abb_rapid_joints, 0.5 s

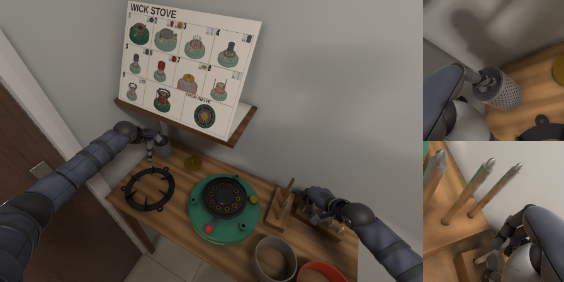R joints 12 43 -33 94 35 -39 12, 525 -265 72, 9 3 -100, 94 33 10, 0, tips 18 35 106, 19 54 108, 6 44 70, -10 40 62, -21 39 56. L joints 37 40 -39 72 42 -50 16, 644 347 132, 0 0 -100, -100 4 0, 94, tips 15 8 124, 24 -102 126, 6 -102 126, -10 -40 66, -22 -39 60. Torso joints 828. Base. Camera 130 14 770, 68 12 -72, 18 -98 0
T_ROB_R: MoveAbsJ [11.7,43.5,-33.4,93.7,35.0,-39.0,11.9], vmax, fine, tool0;
T_ROB_R: g_MoveTo 0.0;
T_ROB_R: Set_thumb [17.5,34.9,106.1];
T_ROB_R: Set_index [18.8,54.1,108.0];
T_ROB_R: Set_middle [6.3,43.5,70.0];
T_ROB_R: Set_ring [-9.7,40.4,62.1];
T_ROB_R: Set_little [-21.0,39.1,56.1];
T_ROB_L: MoveAbsJ [36.5,40.4,-38.9,71.8,41.8,-50.4,16.0], vmax, fine, tool0;
T_ROB_L: g_MoveTo 94.4;
T_ROB_L: Set_thumb [15.2,7.8,124.3];
T_ROB_L: Set_index [24.1,-101.5,125.7];
T_ROB_L: Set_middle [5.9,-101.5,125.5];
T_ROB_L: Set_ring [-9.9,-40.0,66.1];
T_ROB_L: Set_little [-21.5,-39.0,59.7];
Set_torso [827.7];
Set_base [0.0,0.0,0.0];

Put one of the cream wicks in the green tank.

T_ROB_R: MoveAbsJ [10.0,47.7,-29.9,111.3,32.6,-51.6,20.0], vmax, fine, tool0;
T_ROB_R: Set_thumb [17.6,37.1,105.3];
T_ROB_R: Set_index [18.7,52.2,107.1];
T_ROB_R: Set_middle [6.3,43.5,68.7];
T_ROB_R: Set_ring [-9.7,41.4,61.0];
T_ROB_R: Set_little [-21.0,40.1,55.1];
T_ROB_L: g_MoveTo 94.0;
T_ROB_L: Set_thumb [15.3,7.9,124.8];
T_ROB_L: Set_index [23.7,-101.0,125.5];
T_ROB_L: Set_middle [5.9,-102.2,125.4];
T_ROB_L: Set_ring [-10.7,-40.1,66.2];
T_ROB_L: Set_little [-21.3,-39.1,59.7];
Set_base [-0.1,0.0,0.0];
